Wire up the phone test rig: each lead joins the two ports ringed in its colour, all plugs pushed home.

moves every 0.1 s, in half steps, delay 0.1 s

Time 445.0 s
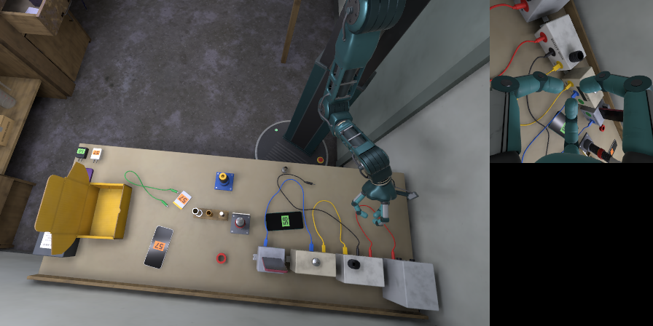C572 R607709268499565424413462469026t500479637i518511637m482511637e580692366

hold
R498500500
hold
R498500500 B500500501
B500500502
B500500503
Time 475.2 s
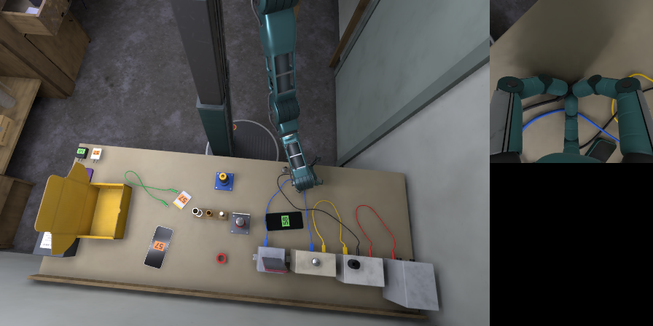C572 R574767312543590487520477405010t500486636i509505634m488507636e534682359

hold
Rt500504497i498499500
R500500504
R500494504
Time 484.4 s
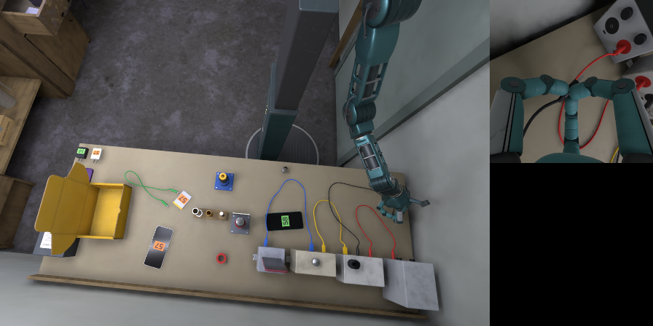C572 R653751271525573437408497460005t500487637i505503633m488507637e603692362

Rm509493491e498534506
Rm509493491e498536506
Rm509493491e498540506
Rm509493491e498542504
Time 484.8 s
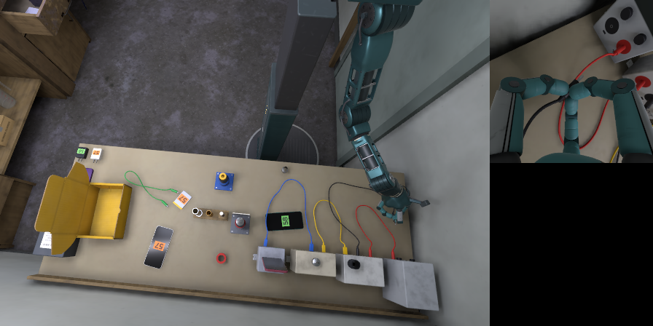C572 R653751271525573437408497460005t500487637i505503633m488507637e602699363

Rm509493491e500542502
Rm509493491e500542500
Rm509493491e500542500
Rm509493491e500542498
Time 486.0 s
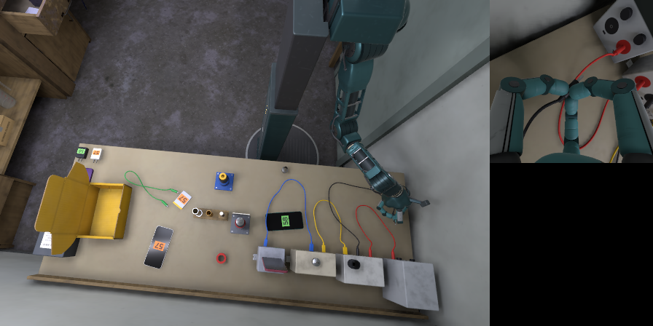C572 R653751271525573437408497460005t500487637i505503633m488507637e602725362

Rm509493491e504536488
Rm509493491e504536486
Rm509493491e504536486
Rm509493491e506534486
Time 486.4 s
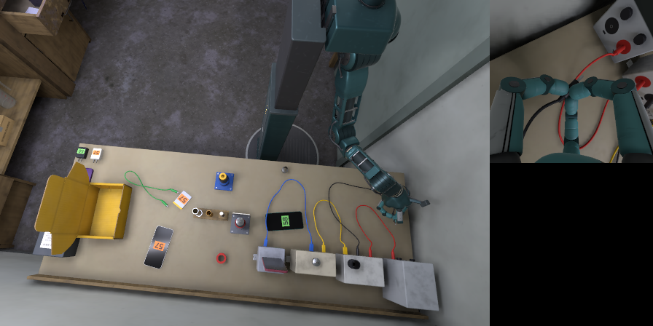C572 R653751271525573437408497460005t500487637i505503633m488507637e603733359

Rm509493491e506532486
Rm509493491e504526488
R500502500m509493491e504520490
Rm509493491e504518490
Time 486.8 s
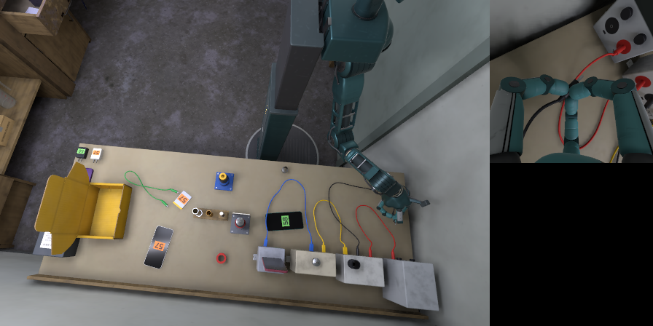C572 R653751271525573437408497460005t500487637i505503633m488507637e604740356

Rm509493491e502516492
Rm509493491e502512494
Rm509493491
Rm509493491e502506496
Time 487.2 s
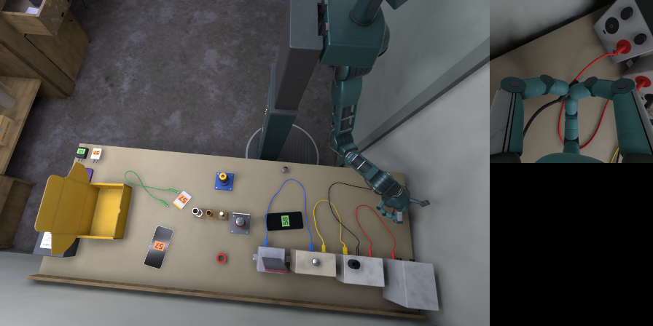C572 R653751271525573437408497460005t500487637i505503633m488507637e605743355

Rm509493491
Rm509493491
Rm509493491
Rm509493491
Rm509493491
Rm509493491
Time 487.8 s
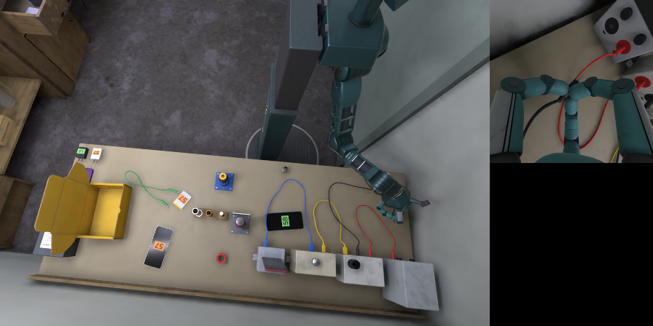C572 R653751271525573437408497460005t500487637i505503633m488507637e605744354

R500502496m509493491
R504502490498502496500m509493491
R507504480498506492500m509493491
R513508466496510486500m509493491
R520510449493512480500m509493491
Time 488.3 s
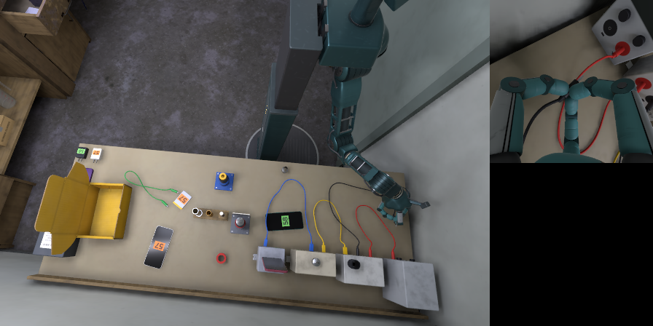C572 R654752269526572436408499462005t500487637i505503633m488507637e605744354

R526512439491516476500m510492490
R526512433491518472500i500500501m511492489
R524514431491516472500t500508494i499499501m511491489
R518514433491514478500t500509494i498499501m512491489
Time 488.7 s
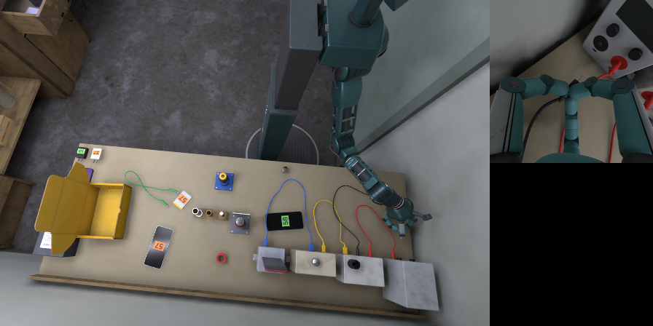C572 R659754256530564429405513472005t500487637i505503633m488507637e606742352

R510514438494510486500m512491488
R502510448i494497496m511493491
R499508464
R497504480t500508495i496498498m510495493
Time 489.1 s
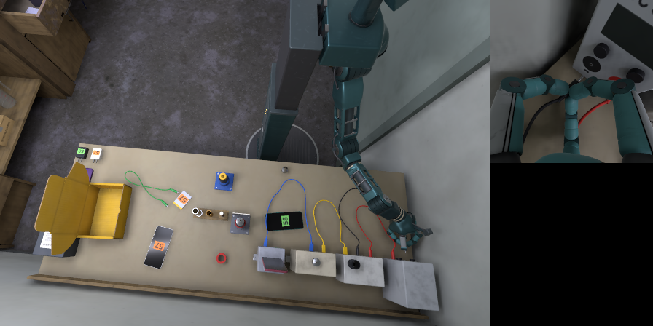C572 R661757243531557424405523478005t500487637i505503633m488507637e607738345

Rt500506496i500500501m508495495
hold
Rm507496495
Rt500506496i500500501
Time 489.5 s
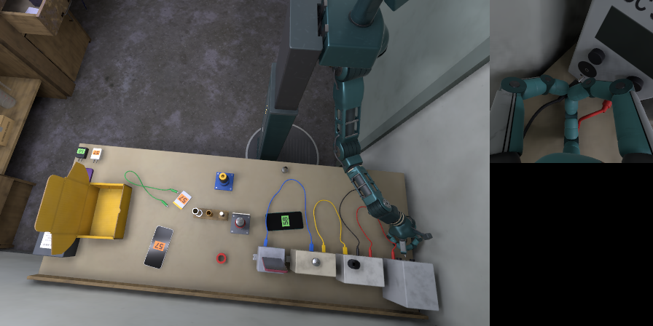C572 R661757240531557424405523478004t500487638i504502632m488507638e607736343

R500500498502498500500t500505497i501500502
R502496494504496500500
R502494490504496500500m506496496
R500496488504498498500
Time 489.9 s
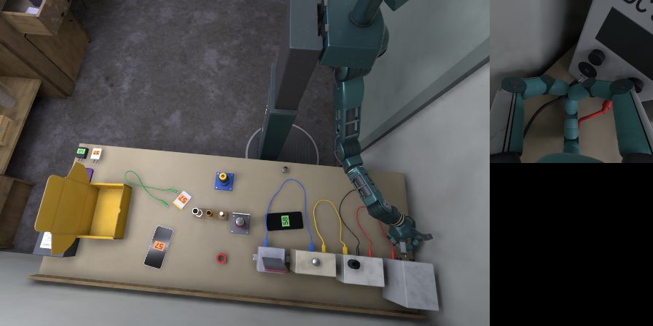C572 R661757240532558425405523477004t500487638i504502633m488507638e607735342

R500498490502498498500
Ri501501502m506497496
hold
Rt500504497m505497496
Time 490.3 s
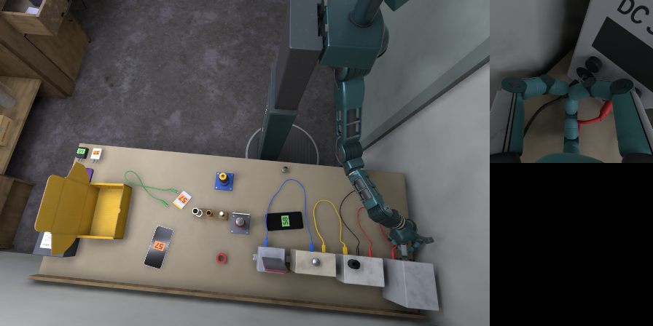C572 R661757238534559427406524476004t500487638i504502633m488507638e607733339

hold
R500500500498502502500
R500500498492506502500
R500502500490506502500
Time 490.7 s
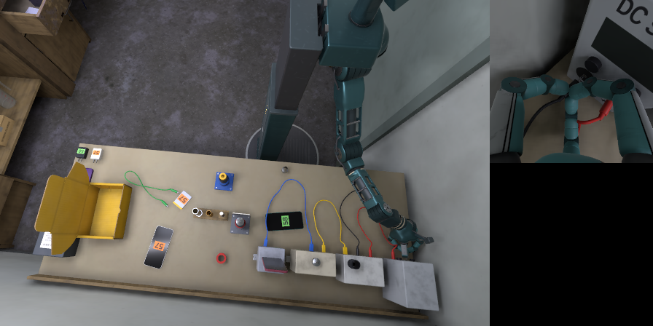C572 R661757238533559426406524476005t500487638i505503633m488507638e608733340

R500504500494504502500
R500504498
R500504496
hold
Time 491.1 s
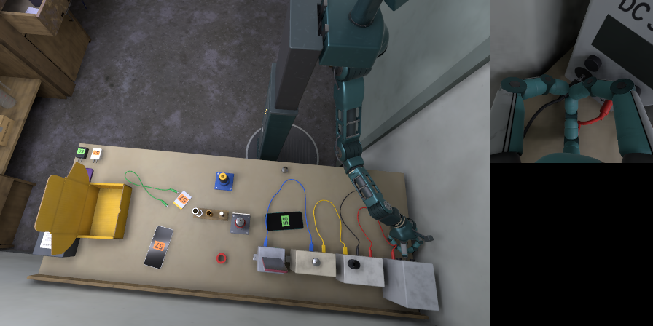C572 R661757238530556423405522478005t500487638i505503634m488507638e608734341

R500500496
R498498496
R496496498
R494492498
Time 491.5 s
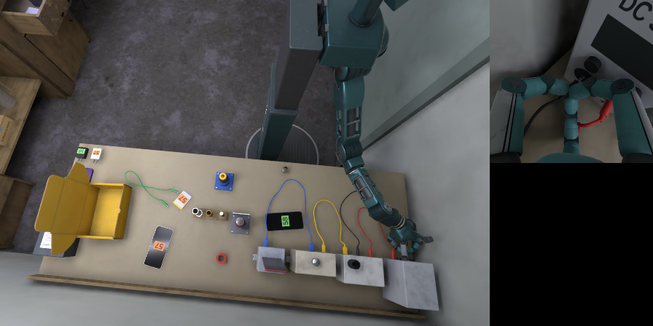C572 R661758237530556423405522478005t500487638i505503634m488507638e608734341

R494492498t500505497
R494492498t500504497
hold
Rt500505497
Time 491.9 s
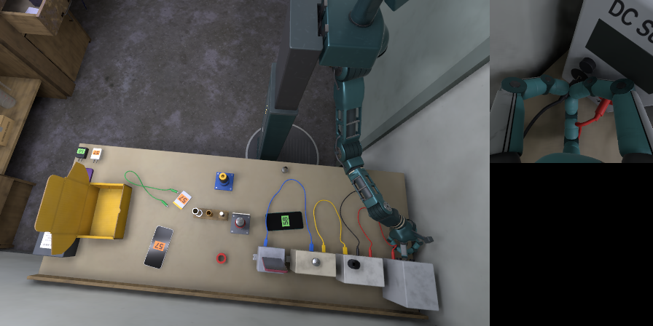C572 R660756237530556423405522478005t500487638i505503635m488507638e607734341

R500500498m506496496
hold
hold
R500500492
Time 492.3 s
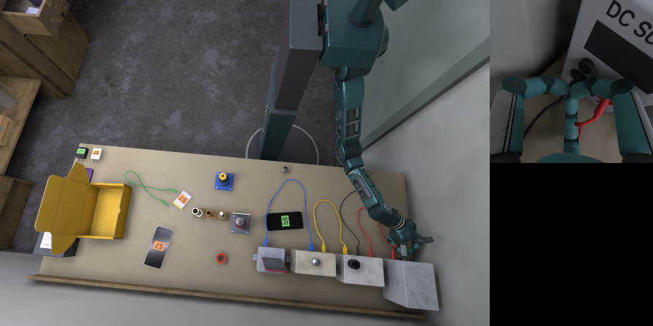C572 R660756237530556423405522478005t500487638i505503635m488507638e607734341

R500502488
R498500490
hold
hold
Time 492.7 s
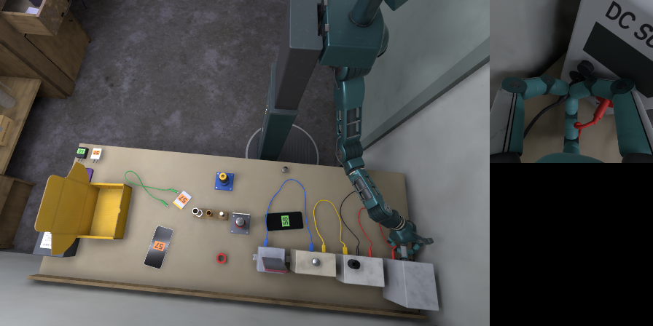C572 R660756236530556423405522478005t500487638i506503635m488507638e608733339

R500500494498502500500
R500500496494504502500
R500500498490506502500
R500500500486510502500
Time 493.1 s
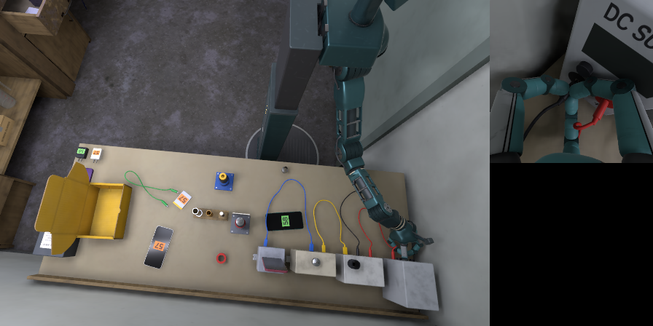C572 R660756235529555421404521479005t500487638i506503635m488507638e608733340

R500500500484512503500
R500498500486510502500t500504497m505497496
R500498500490508502500
R500498500492506500500
